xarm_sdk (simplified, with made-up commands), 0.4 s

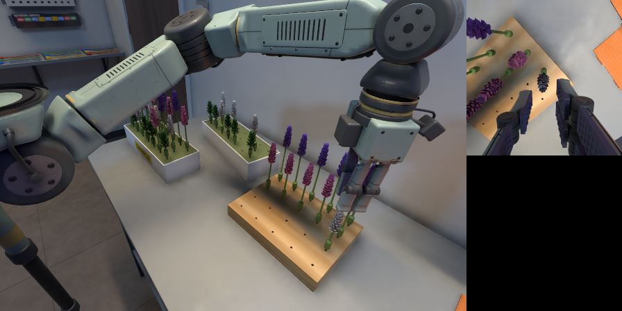R 629 -341 193, 0 0 -100, -63 -78 0, 26. Base. Camera 297 -447 461, 51 64 -56, 79 -61 2
arm.set_servo_cartesian([629.1, -341.5, 192.6, 179.9, -0.1, -39.0])
arm.set_gripper_position(184)
base.move(0.0, 0.0, 0.0)

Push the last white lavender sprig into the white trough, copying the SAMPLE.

arm.set_servo_cartesian([629.0, -341.6, 150.9, 179.9, 0.0, -38.9])
